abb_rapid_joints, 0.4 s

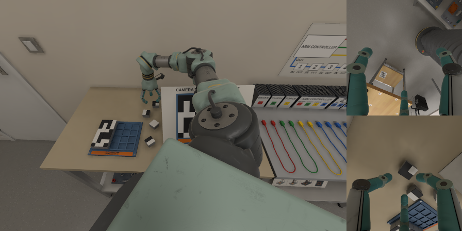R joints 62 65 -75 67 -122 89 26, 474 -561 74, 0 0 -100, -63 78 0, 60, tips 0 -38 146, 32 19 146, -33 20 147. L joints -8 127 15 117 -82 93 -87, 354 382 408, 0 0 -100, 0 -100 0, 142, tips 0 82 147, 71 -41 147, -71 -41 147. Torso joints 490. Base. Head -62 50. Camera 61 -69 671, 30 -56 -77, -88 -48 0
T_ROB_R: MoveAbsJ [61.8,65.3,-75.4,67.1,-122.4,89.2,25.9], vmax, fine, tool0;
T_ROB_R: g_MoveTo 60.0;
T_ROB_R: Set_thumb [0.0,-38.2,146.2];
T_ROB_R: Set_index [32.5,19.0,146.4];
T_ROB_R: Set_middle [-32.8,19.5,146.5];
T_ROB_L: MoveAbsJ [-7.9,127.3,14.8,116.7,-82.3,93.0,-87.3], vmax, fine, tool0;
T_ROB_L: g_MoveTo 142.1;
T_ROB_L: Set_thumb [0.0,82.0,146.6];
T_ROB_L: Set_index [71.1,-41.1,146.5];
T_ROB_L: Set_middle [-71.1,-41.0,146.5];
Set_torso [489.5];
Set_base [0.0,0.0,0.0];
Set_head [-61.5,50.1];

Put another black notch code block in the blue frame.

T_ROB_R: MoveAbsJ [60.7,65.4,-74.6,61.6,-121.0,88.1,26.5], vmax, fine, tool0;
T_ROB_R: g_MoveTo 60.3;
T_ROB_R: Set_thumb [0.0,-38.3,146.1];
T_ROB_R: Set_index [32.8,18.7,147.2];
T_ROB_R: Set_middle [-33.0,19.2,146.4];
Set_base [0.1,0.0,0.0];
